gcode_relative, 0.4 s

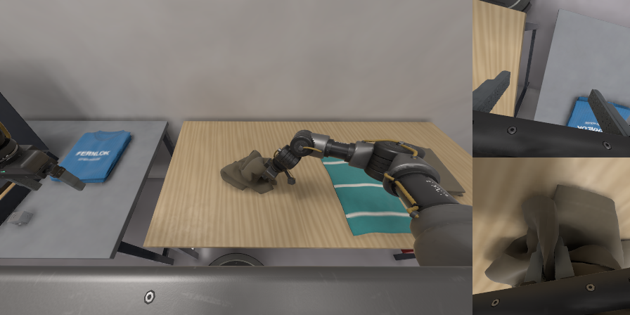R 534 -145 831, 19 24 -95, -79 62 0, 10. L 324 480 1121, 0 0 -100, 0 100 0, 110. Base. Head 0 52. Camera 125 1 1498, 62 0 -79, 0 -100 0

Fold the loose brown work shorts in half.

T1 G91 G1 X-0.5 Y-1.9 Z12.5 A0.7 B-0.2 C-0.5 S4.7
